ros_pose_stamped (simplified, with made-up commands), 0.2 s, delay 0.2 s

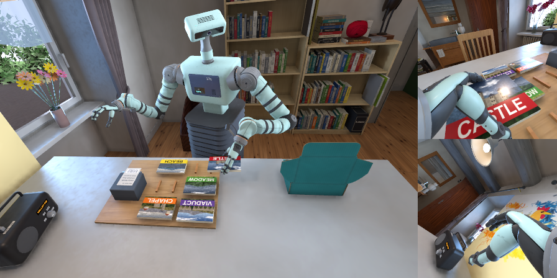R 540 -366 1036, 80 0 -60, 60 0 80, 66, tips 13 0 105, 18 78 105, 3 79 105. L 436 241 870, 20 -54 -82, -94 -35 0, 81, tips 13 17 100, 18 -96 99, 3 -96 101. Base. Camera 1065 527 1494, -72 -40 -57, -44 90 -8
right_pose: {position: {x: 0.5400, y: -0.3661, z: 1.0355}, orientation: {x: 0.633, y: 0.632, z: 0.315, w: 0.316}}
right_gripper: {position: 0.0661}
right_thumb: {thumb_x: 0.0126, thumb_y: -0.0001, thumb_z: 0.1048}
right_index: {index_x: 0.0178, index_y: 0.0783, index_z: 0.1053}
right_middle: {middle_x: 0.0035, middle_y: 0.0788, middle_z: 0.1054}
left_pose: {position: {x: 0.4361, y: 0.2409, z: 0.8705}, orientation: {x: 0.782, y: -0.546, z: 0.248, w: 0.171}}
left_gripper: {position: 0.0806}
left_thumb: {thumb_x: 0.0128, thumb_y: 0.0166, thumb_z: 0.0997}
left_index: {index_x: 0.0180, index_y: -0.0963, index_z: 0.0990}
left_middle: {middle_x: 0.0029, middle_y: -0.0960, middle_z: 0.1013}
base: {forward: 0.0000, left: 0.0000, turn_left: 0.000}

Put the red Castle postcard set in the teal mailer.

right_pose: {position: {x: 0.5400, y: -0.3659, z: 1.0356}, orientation: {x: 0.633, y: 0.632, z: 0.314, w: 0.316}}
right_gripper: {position: 0.0663}
right_thumb: {thumb_x: 0.0127, thumb_y: -0.0002, thumb_z: 0.1047}
right_index: {index_x: 0.0177, index_y: 0.0784, index_z: 0.1053}
right_middle: {middle_x: 0.0035, middle_y: 0.0790, middle_z: 0.1054}
left_pose: {position: {x: 0.3896, y: 0.3287, z: 0.8712}, orientation: {x: 0.782, y: -0.546, z: 0.247, w: 0.171}}
left_thumb: {thumb_x: 0.0133, thumb_y: 0.0007, thumb_z: 0.1040}
left_index: {index_x: 0.0172, index_y: -0.0858, index_z: 0.1025}
left_middle: {middle_x: 0.0035, middle_y: -0.0892, middle_z: 0.1028}
base: {forward: 0.0000, left: 0.0001, turn_left: 0.000}
